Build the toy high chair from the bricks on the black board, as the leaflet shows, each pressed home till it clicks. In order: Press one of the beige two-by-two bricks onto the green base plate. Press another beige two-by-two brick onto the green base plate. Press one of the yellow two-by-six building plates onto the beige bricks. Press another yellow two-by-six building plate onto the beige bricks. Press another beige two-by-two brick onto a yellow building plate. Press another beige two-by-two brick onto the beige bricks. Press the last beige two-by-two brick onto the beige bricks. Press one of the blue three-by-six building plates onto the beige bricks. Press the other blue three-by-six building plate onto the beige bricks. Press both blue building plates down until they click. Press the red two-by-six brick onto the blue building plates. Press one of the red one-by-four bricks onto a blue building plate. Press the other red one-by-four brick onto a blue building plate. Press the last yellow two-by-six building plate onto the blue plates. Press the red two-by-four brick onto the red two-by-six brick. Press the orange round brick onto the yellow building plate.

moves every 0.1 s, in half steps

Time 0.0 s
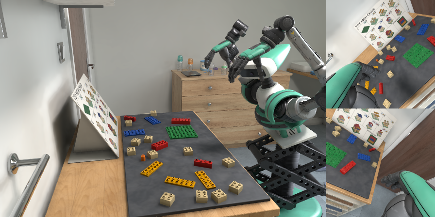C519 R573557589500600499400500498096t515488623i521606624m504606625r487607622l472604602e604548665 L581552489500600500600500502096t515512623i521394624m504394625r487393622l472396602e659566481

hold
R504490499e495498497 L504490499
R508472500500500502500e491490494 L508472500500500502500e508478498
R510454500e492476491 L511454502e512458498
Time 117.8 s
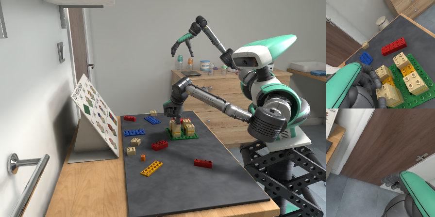C519 R530551650500600500401500516096t515488623i521606624m504606625r487607622l472604602e609559678 L515608515497600498525499403009t516470607i520437608m507455562r490457556l478458551e586581444

L489478494500492500500
L473480489500480500500i499498500m500501505r500501502l500501501
L446492478502462498500m500501506r500502506l501502505
L422502469502448498500t501500499i499499500m500500506r500502504l500501504
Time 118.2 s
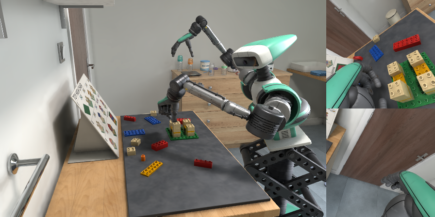C519 R531551650500600500401500516096t515488623i521606624m504606625r487607622l472604602e609559678 L508604511498600498542499409012t516473607i519435608m507456567r490459560l479460554e584579445

L408514462502438498500i499499500m499500506r500503504l500501503
L406520460500434500500m499500505r500502504l500500502
L406524460500434500500i499500500m500501504e473492518
L406526460502434502500l501500502e472484520
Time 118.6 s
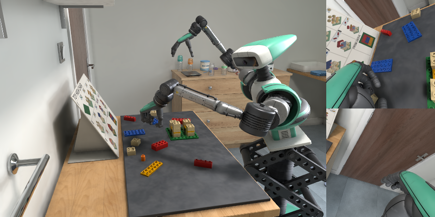C519 R530551650500600500401500516096t515488623i521606624m504606625r487607622l472604602e609559678 L489609504500600499578499437012t517472606i518434608m506456573r490461564l478460556e579578449

L406530460502436502500r500499502e467488527
L415532465500440502500m500500501l500500502
L437536474500456502500l500500502
L462534483500472502500
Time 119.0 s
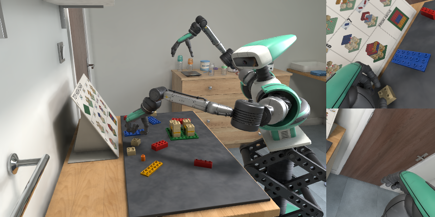C519 R530551650500600500401500516096t515488623i521606624m504606625r487607622l472604602e609559678 L474614498501600500594500467012t517472606i517434608m506457574r490460566l478460559e573576454

L484522491
hold
hold
hold
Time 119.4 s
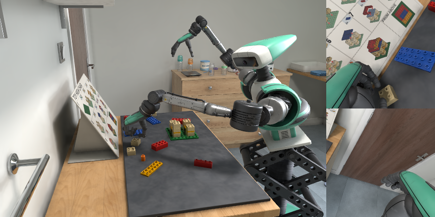C519 R530551650500600500401500516096t515488623i521606624m504606625r487607622l472604602e609559678 L472617497500600500596500472012t517472606i517434608m506457574r490460566l478460559e572577455

hold
L500506500
L500514500500498500500
L500518500
L500518500
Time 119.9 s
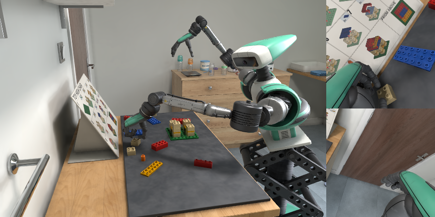C519 R530551650500600500401500516096t515488623i521606624m504606625r487607622l472604602e609559678 L472619497500600500596500473012t517472606i517434608m506457574r490460566l478460559e572577455

L502514500
L502510500
hold
hold
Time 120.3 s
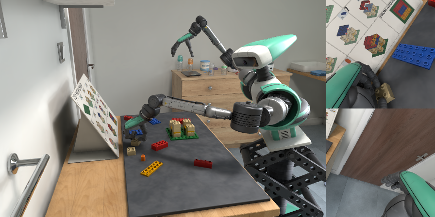C519 R530551650500600500401500516096t515488623i521606624m504606625r487607622l472604602e609559678 L472621497500600500596500473012t517472606i517434608m506457574r490460566l478460559e572578454

hold
Lt500495500i500505500
hold
Li500505500
Lt500502500i500501500
Lt501497498i501505498m500500499r500500499l501500499
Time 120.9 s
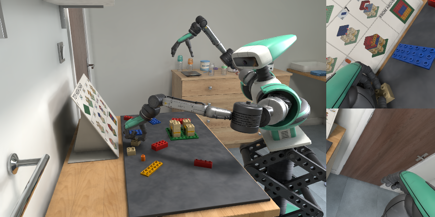C519 R530551650500600500401500516096t515488623i521606624m504606625r487607622l472604602e609559678 L472621497500600500596500473008t517470607i518437608m506457574r490460566l478460559e572578454

Lt501493496i502508496m500500497r500500497l500500497
Lt501489495i502511495l501500497
Lm500500497r500500497
L502494502t501488495i502512495m500500497r500500497l501499498
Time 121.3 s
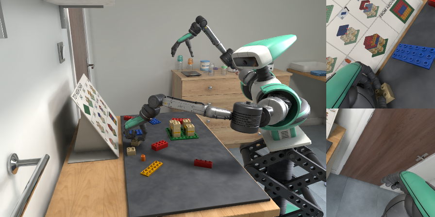C519 R530551650500600500401500516096t515488623i521606624m504606625r487607622l472604602e609559678 L472621497500600500596500473007t517469606i518438608m506457571r490460562l479460556e572578454

L505484503m500500497l500500498
L517470515500496500500t501490495i502511495m500500497r500500497l500500498
L537458531500488500500t501493497i501507496m500500497l500500498
L564450552500480500500t501495497i501506497m500500497r500499497l500499498
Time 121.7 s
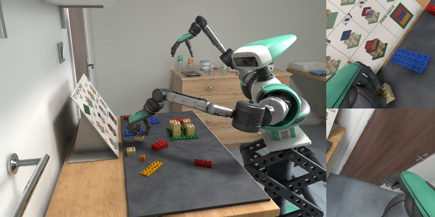C519 R530551650500600500401500516096t515488623i521606624m504606625r487607622l472604602e609559678 L477615501500600500598500478007t517469607i518438608m506457567r490460559l479460553e574577453

L586448570500474500500t501493497i502507497m500500497l500499498e522476489
L599452582500470500500t501492496i502508496l500499498e517472494
L604458589502466500500t501491496i502510495m500499498r500499499e503472505
L604470587502466498500t501490495l500499499e493474514
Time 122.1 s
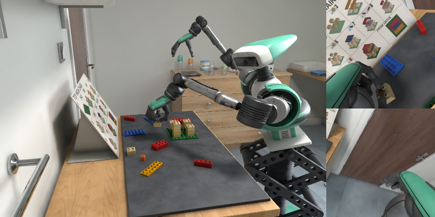C519 R531551650500600500401500516096t515488623i521606624m504606625r487607622l472604602e609559678 L497606517499600501600501500007t518470607i519438608m506456564r490459557l478459551e577572452

L600472585502468498500t501488494i502512493m500499499r499499499e486464523
L584486570500474498500m500499499r499499499
L561504549500482498500
L532510528500490498500r500499499
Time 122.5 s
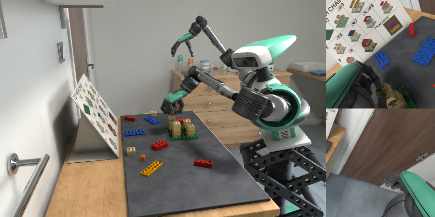C519 R531551650500600500401500516096t515488623i521606624m504606625r487607622l472604602e609559678 L512604530499600501599501517008t518469607i519438608m506455563r490458556l478458551e574567456

hold
L502504502t501492496i501509495
L502500500t501495497i500506497
hold
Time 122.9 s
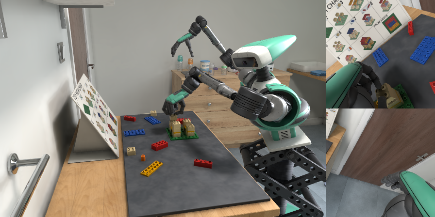C519 R530551650500600500401500516096t515488623i521606624m504606625r487607622l472604602e609559678 L513605530499600501598501518008t518469607i518438608m506455562r490457556l478458551e574566457

L502500498498498498500
L501504496494496499500
L501506494494496499500
L500504498
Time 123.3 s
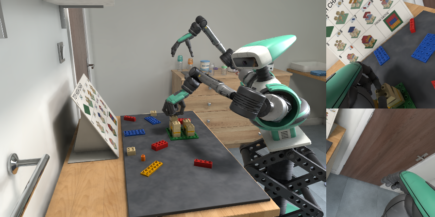C519 R530551650500600500401500516096t515488623i521606624m504606625r487607622l472604602e609559678 L513606529500600497598501520008t518469607i518438608m506455562r490457556l478458551e573566457

L500502500
L500504500
hold
L502506500
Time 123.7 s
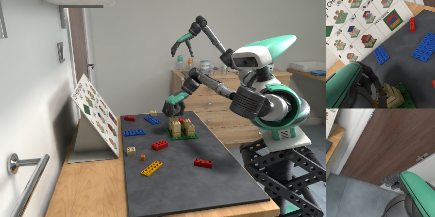C519 R530551650500600500401500516096t515488623i521606624m504606625r487607622l472604602e609559678 L513607529500600497598501520008t518469607i518438608m506455562r490457556l478458551e573566457

L502510500500500498500
L500522500501500496500
L498532500500500492500t499494497i501507497
L498540498501500487500t500493497i501509497
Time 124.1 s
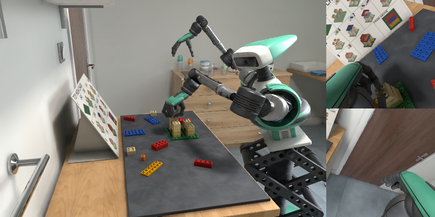C519 R531550650500600500401500516096t515488623i521606624m504606625r487607622l472604602e609559678 L513608530502600498598498520008t517469606i518437606m506455562r490457556l478458551e573567457

L500542498499498496500t501491497i502510497
L502536498495498513500t502490496i502511497
L504536499495500513500t502489496i502512497
L500536498499502496500t502489496i502513496
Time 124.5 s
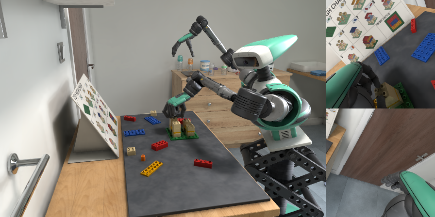C519 R531551650500600500401500516096t515488623i521606624m504606625r487607622l472604602e609559678 L514609530494600497598507520008t517468604i518436607m506455562r490457556l478458551e573568457

L498526498501500485500
L498510498e497494505
L498502498497500496500e500492502
L500502498e502492502
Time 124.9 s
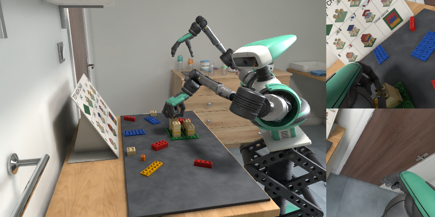C519 R530551650500600500401500516096t515488623i521606624m504606625r487607622l472604602e609559678 L513608530499600497598502520008t517469606i518438608m506455562r490457556l478458551e573567457

Le500496502
hold
hold
L500502500t501494497i501506497
L500498500t500500499i500501500
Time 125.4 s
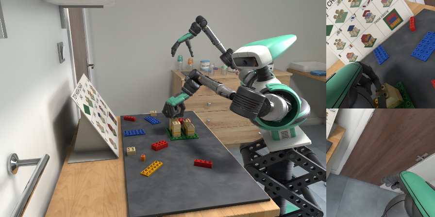C519 R531551650500600500401500516096t515488623i521606624m504606625r487607622l472604602e609559678 L513608530499600497598502520008t517469607i518438608m506455562r490457556l478458551e573566457

L500492500t500501500i500499500
L500482498t500502500i500498500
L494474491t500503500i500497499
L483472479t500502500i499497500m500501503r500501502l500501502
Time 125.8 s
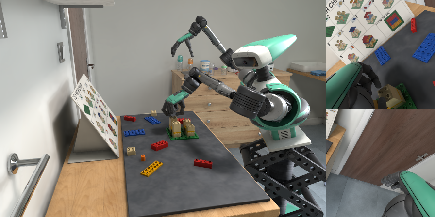C519 R530551650500600500401500516096t515488623i521606624m504606625r487607622l472604602e609559678 L513605529499600497598501520011t517471607i518436608m506455562r490457556l478458551e573565457

L461484451502500500500m500502507r500501503l500501503
L440498427m500502507r500502507l501502506
L427512407502498500500m500501507l501501503
L422518402m500500505r500500503l500500502e518524478
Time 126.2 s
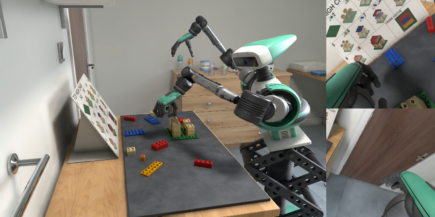C519 R530551650500600500401500516096t515488623i521606624m504606625r487607622l472604602e609559678 L502604516500600498598500520012t517472606i518434608m506457570r490460562l478460556e576569453

L420522400r500500502l500500502e517516482
L420524400500498502500m500499502r500500502
L420528400r500500502
L422530400502498502500r500500502l500500501
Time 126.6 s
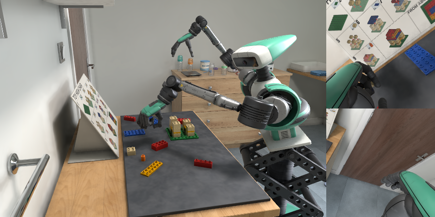C519 R530551650500600500401500516096t515488623i521606624m504606625r487607622l472604602e609559678 L486609496500600499598500521012t517472606i517434608m506456574r490460564l478460558e578573451

L425530405l500500501
L433530416500498502500
L450528439
L468522462l501501501
